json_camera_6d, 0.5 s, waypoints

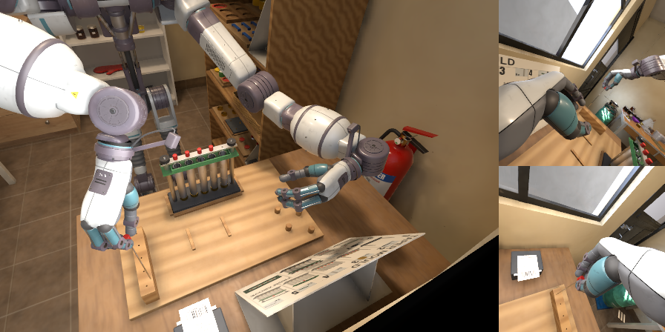R -253 141 553, -4 71 71, -31 66 -68, 3, tips 22 46 153, 33 71 154, 9 68 154. L 93 52 705, -94 11 33, 20 -59 78, 42, tips 22 -27 153, 30 -89 155, 6 -89 154. Base. Camera 807, 4 -71 -71
{"right": {"position": [-0.253, 0.141, 0.553], "rotation": [0.950, 0.243, -0.196, -0.311, 0.663, -0.681], "gripper": 0.003, "thumb": [0.022, 0.046, 0.153], "index": [0.033, 0.071, 0.154], "middle": [0.009, 0.068, 0.154]}, "left": {"position": [0.093, 0.052, 0.705], "rotation": [-0.283, -0.800, -0.530, 0.203, -0.590, 0.782], "gripper": 0.042, "thumb": [0.022, -0.027, 0.153], "index": [0.030, -0.089, 0.155], "middle": [0.006, -0.089, 0.154]}, "base": [0.000, 0.000, 0.000]}

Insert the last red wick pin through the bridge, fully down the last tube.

{"right": {"position": [-0.168, -0.034, 0.603], "rotation": [0.998, -0.008, 0.057, 0.046, 0.706, -0.707], "gripper": 0.000, "thumb": [0.022, 0.051, 0.152], "index": [0.033, 0.067, 0.153], "middle": [0.008, 0.066, 0.154]}, "left": {"position": [0.093, 0.052, 0.705], "rotation": [-0.284, -0.800, -0.529, 0.203, -0.589, 0.782], "gripper": 0.042, "thumb": [0.022, -0.026, 0.153], "index": [0.030, -0.089, 0.155], "middle": [0.006, -0.090, 0.155]}, "base": [0.000, 0.000, 0.000]}
